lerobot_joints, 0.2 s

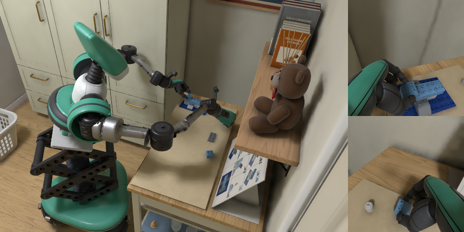R joints 109 27 -93 70 57 -53 92, 778 -76 31, 21 42 -88, 89 -45 -1, 14, tips 15 25 124, 15 65 125, 7 44 67, -10 40 59, -21 40 54. L joints 96 51 -80 125 28 -90 141, 606 125 69, 55 -39 -74, -58 -81 -1, 13, tips 18 -28 124, 17 -68 125, 6 -45 62, -10 -42 56, -22 -42 51. Torso joints 94. Base. Camera 219 -1163 1057, 18 74 -65, 98 -20 5
{"right_j1.pos": 108.7, "right_j2.pos": 26.6, "right_j3.pos": -93.4, "right_j4.pos": 69.9, "right_j5.pos": 57.3, "right_j6.pos": -52.7, "right_j7.pos": 92.2, "right_grip.pos": 15, "right_thumb_x.pos": 15.3, "right_thumb_y.pos": 25.1, "right_thumb_z.pos": 123.9, "right_index_x.pos": 15.4, "right_index_y.pos": 64.7, "right_index_z.pos": 125.0, "right_middle_x.pos": 6.9, "right_middle_y.pos": 43.6, "right_middle_z.pos": 67.0, "right_ring_x.pos": -9.6, "right_ring_y.pos": 39.8, "right_ring_z.pos": 59.2, "right_little_x.pos": -21.2, "right_little_y.pos": 39.7, "right_little_z.pos": 53.7, "left_j1.pos": 95.7, "left_j2.pos": 50.6, "left_j3.pos": -80.1, "left_j4.pos": 125.4, "left_j5.pos": 27.8, "left_j6.pos": -89.5, "left_j7.pos": 140.6, "left_grip.pos": 13, "left_thumb_x.pos": 17.6, "left_thumb_y.pos": -28.4, "left_thumb_z.pos": 123.5, "left_index_x.pos": 16.8, "left_index_y.pos": -67.9, "left_index_z.pos": 124.6, "left_middle_x.pos": 6.4, "left_middle_y.pos": -44.8, "left_middle_z.pos": 62.3, "left_ring_x.pos": -10.1, "left_ring_y.pos": -42.2, "left_ring_z.pos": 56.1, "left_little_x.pos": -21.8, "left_little_y.pos": -41.6, "left_little_z.pos": 51.2, "t1.pos": 94.2, "forward.pos": 0.0, "left.pos": 0.0, "turn_left.pos": 0.0}

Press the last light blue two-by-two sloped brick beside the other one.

{"right_j1.pos": 108.7, "right_j2.pos": 26.3, "right_j3.pos": -93.4, "right_j4.pos": 69.3, "right_j5.pos": 57.6, "right_j6.pos": -52.6, "right_j7.pos": 91.9, "right_grip.pos": 0, "right_thumb_x.pos": 20.0, "right_thumb_y.pos": 65.2, "right_thumb_z.pos": 106.2, "right_index_x.pos": 23.0, "right_index_y.pos": 25.3, "right_index_z.pos": 103.9, "right_middle_x.pos": 6.9, "right_middle_y.pos": 43.6, "right_middle_z.pos": 64.7, "right_ring_x.pos": -9.7, "right_ring_y.pos": 40.8, "right_ring_z.pos": 56.9, "right_little_x.pos": -21.1, "right_little_y.pos": 40.6, "right_little_z.pos": 52.3, "left_j1.pos": 95.0, "left_j2.pos": 50.3, "left_j3.pos": -80.8, "left_j4.pos": 124.6, "left_j5.pos": 27.3, "left_j6.pos": -89.1, "left_j7.pos": 140.8, "left_grip.pos": 0, "left_thumb_x.pos": 20.1, "left_thumb_y.pos": -66.3, "left_thumb_z.pos": 105.4, "left_index_x.pos": 21.8, "left_index_y.pos": -29.5, "left_index_z.pos": 105.6, "left_middle_x.pos": 6.4, "left_middle_y.pos": -44.8, "left_middle_z.pos": 62.2, "left_ring_x.pos": -10.6, "left_ring_y.pos": -41.7, "left_ring_z.pos": 56.6, "left_little_x.pos": -21.0, "left_little_y.pos": -40.7, "left_little_z.pos": 51.9, "t1.pos": 93.5, "forward.pos": 0.0, "left.pos": 0.0, "turn_left.pos": 0.0}
